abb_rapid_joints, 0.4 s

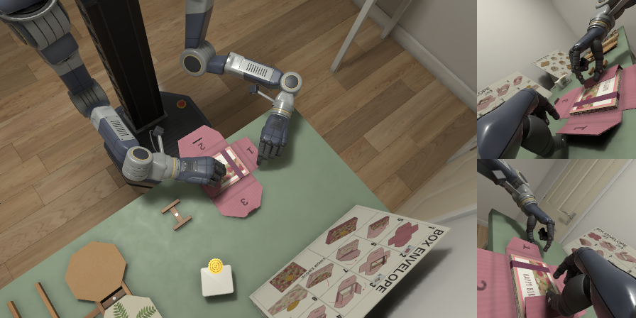R joints -12 7 11 93 56 -62 -64, 493 -24 35, 29 41 -86, 50 71 51, 13, tips 15 28 124, 15 68 125, 6 44 75, -10 41 66, -21 39 59. L joints -31 23 64 81 51 -87 -87, 526 117 26, 32 -48 -82, -47 67 -58, 14, tips 15 -26 124, 15 -68 125, 6 -43 74, -10 -40 66, -22 -39 60. Torso joints 562. Base. Camera 753 -239 985, -25 29 -92, 60 80 8
T_ROB_R: MoveAbsJ [-11.8,7.2,10.8,93.4,56.2,-62.3,-64.0], vmax, fine, tool0;
T_ROB_R: g_MoveTo 13.0;
T_ROB_R: Set_thumb [15.1,27.5,123.5];
T_ROB_R: Set_index [15.3,67.5,125.2];
T_ROB_R: Set_middle [6.2,43.6,74.7];
T_ROB_R: Set_ring [-9.9,40.7,65.6];
T_ROB_R: Set_little [-21.4,38.8,59.4];
T_ROB_L: MoveAbsJ [-31.1,23.3,63.8,80.9,51.3,-87.3,-87.2], vmax, fine, tool0;
T_ROB_L: g_MoveTo 14.1;
T_ROB_L: Set_thumb [15.5,-26.4,123.9];
T_ROB_L: Set_index [15.0,-67.7,125.1];
T_ROB_L: Set_middle [6.3,-43.4,74.3];
T_ROB_L: Set_ring [-9.9,-40.0,65.9];
T_ROB_L: Set_little [-21.5,-39.0,59.8];
Set_torso [562.0];
Set_base [0.0,0.0,0.0];

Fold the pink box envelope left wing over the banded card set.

T_ROB_R: MoveAbsJ [-11.7,6.9,10.9,91.9,56.6,-61.7,-65.6], vmax, fine, tool0;
T_ROB_R: g_MoveTo 36.9;
T_ROB_R: Set_thumb [10.4,3.8,125.0];
T_ROB_R: Set_index [14.6,67.5,125.6];
T_ROB_R: Set_middle [6.1,43.6,75.2];
T_ROB_R: Set_ring [-9.9,40.8,65.5];
T_ROB_R: Set_little [-21.1,38.8,59.3];
T_ROB_L: MoveAbsJ [-33.6,23.3,63.3,83.1,51.0,-85.9,-84.3], vmax, fine, tool0;
T_ROB_L: g_MoveTo 13.6;
T_ROB_L: Set_thumb [15.6,-26.6,123.9];
T_ROB_L: Set_index [14.7,-67.6,125.0];
T_ROB_L: Set_middle [6.1,-43.5,74.7];
T_ROB_L: Set_ring [-9.9,-40.0,66.3];
T_ROB_L: Set_little [-21.6,-39.0,60.1];
